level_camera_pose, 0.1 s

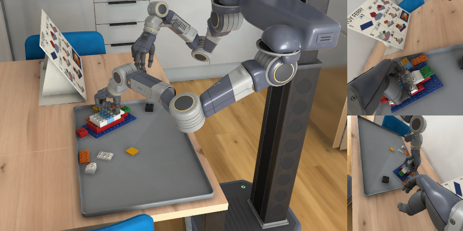R -96 766 1554, 0 100 0, -51 0 -86, 36, tips 15 21 124, 23 73 126, 6 72 126, -10 40 66, -21 39 60. L -218 857 1352, 0 100 0, 71 0 -71, 9, tips 17 -30 107, 18 -64 108, 6 -43 74, -10 -40 66, -21 -39 60. Base. Camera 907, 1 54 84, 100 -2 0
R476691639500600500449500414036t500500500i500500500m500500500r500500500l500500500 L445714588500600500571500429009t500500500i500500500m500500500r500500500l500500500 B500500500

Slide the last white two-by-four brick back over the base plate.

L445715588500600500571500429009i499501500m500500499r500500499l499500500
